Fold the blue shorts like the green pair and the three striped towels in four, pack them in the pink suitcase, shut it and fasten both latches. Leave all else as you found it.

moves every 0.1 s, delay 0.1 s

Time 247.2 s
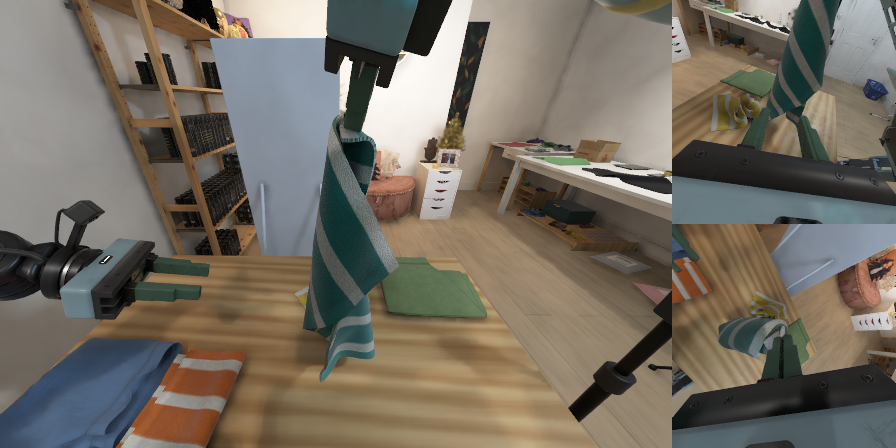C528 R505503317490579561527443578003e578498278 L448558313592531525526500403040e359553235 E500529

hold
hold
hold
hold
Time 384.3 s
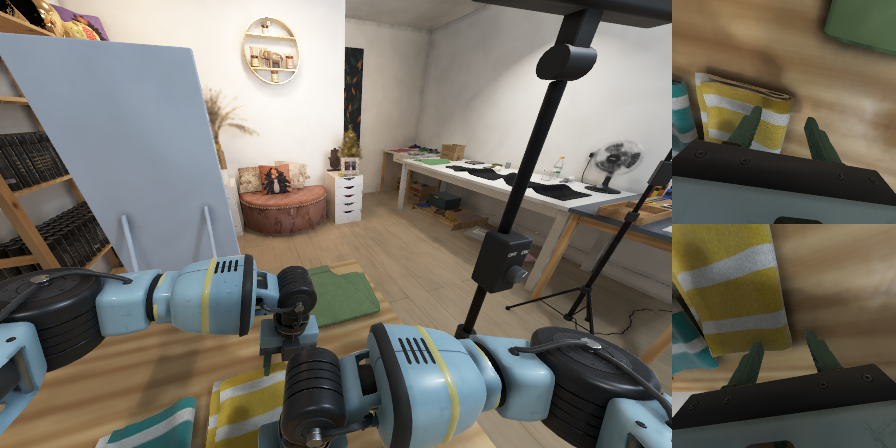C525 R483626282482598495594518529060e571570286 L470626324482598494594519530060e413555296 E506526

R499513500e500504499 L499513500
R500506500e501502499
Re501500500 L500503500
hold
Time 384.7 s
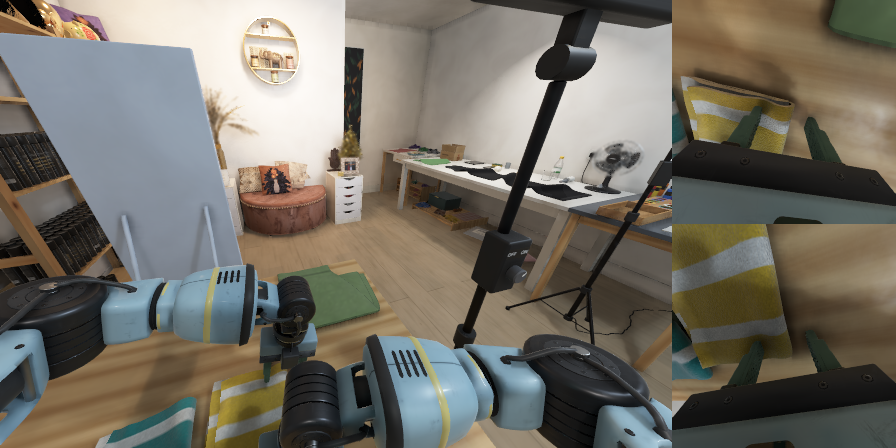C525 R483630282482598495594519529060e570571286 L470630324482598494594519529060e413557296 E506526

hold
hold
R497501499499500503484 L497503499499500504484
R494501498498500506500 L494502498499500506500
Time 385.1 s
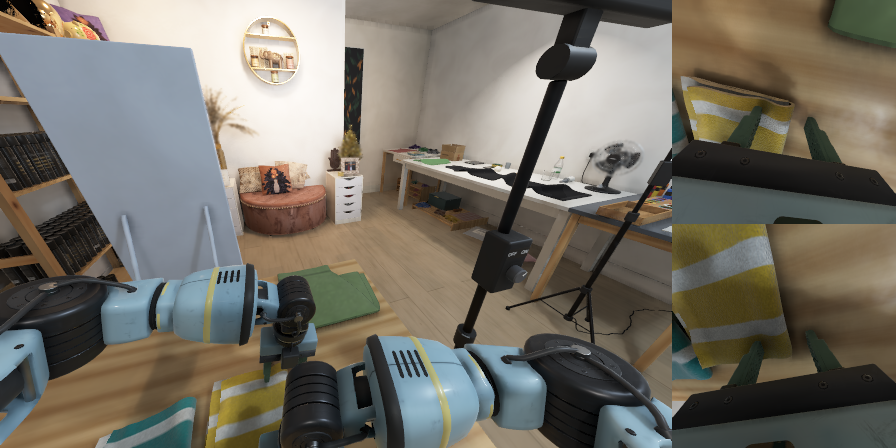C525 R483630282482598495594519529060e570570286 L470630324482598494594519529060e413557296 E506526

R495501499498500505500 L494502498499500505500
hold
hold
hold
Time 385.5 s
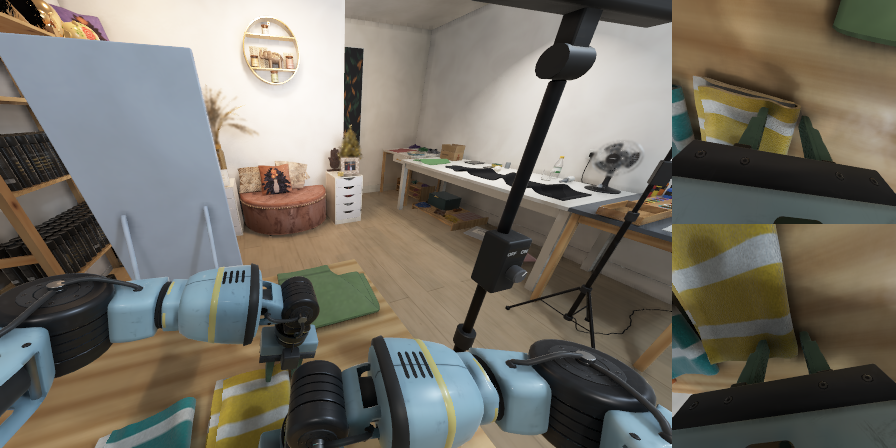C525 R481630281476597493593525529044e572572285 L468630324477597493593524529044e414556297 E506526

hold
R496502499499500504487 L495503499498500505487
R494502498498500507500 L492503498497500508500
R495502498498500506500 L494503498498500506492
hold
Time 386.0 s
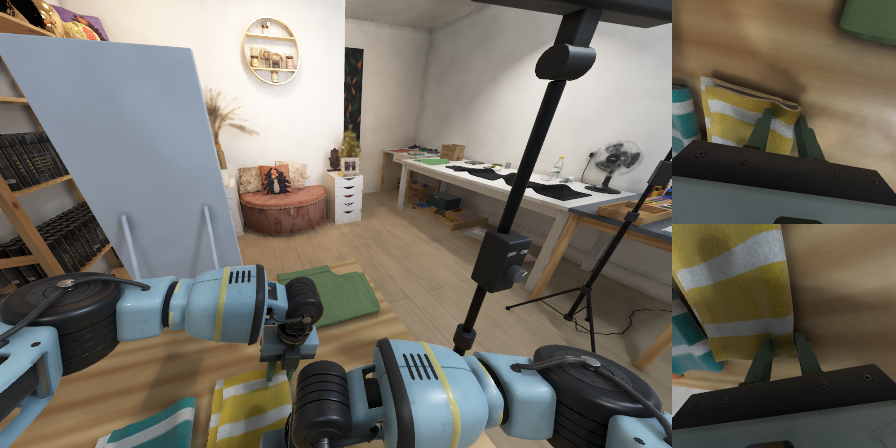C525 R480630281470595491591531528031e573574284 L467630323470595491591531528029e416556297 E506526

hold
hold
hold
R495502498499500501490 L494503499499500502490
R492502497499500502490 L491503498499500503490
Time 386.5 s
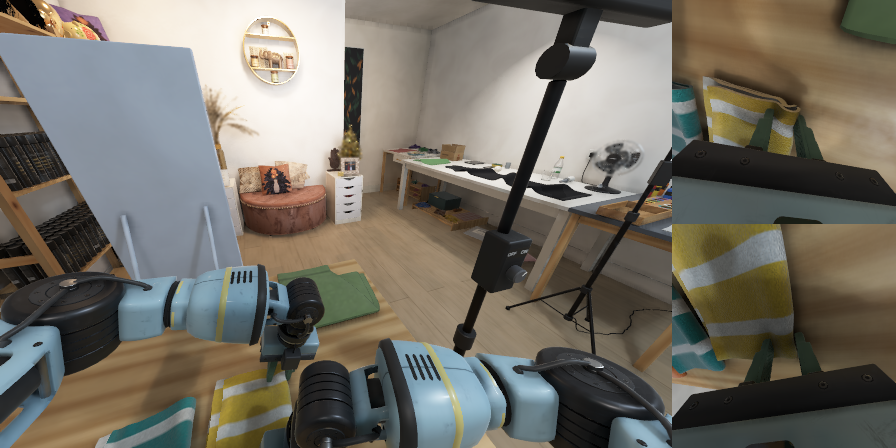C525 R479630281469594491590533528023e574575284 L466630323469595490590533528020e417556297 E506526

R494502498500500501490 L493502498500500502490
R498502499500500501490 L495503499500500501490
R500502499499500500492 L498503500500500500493
R500503499499500500493 L498503500500500500493
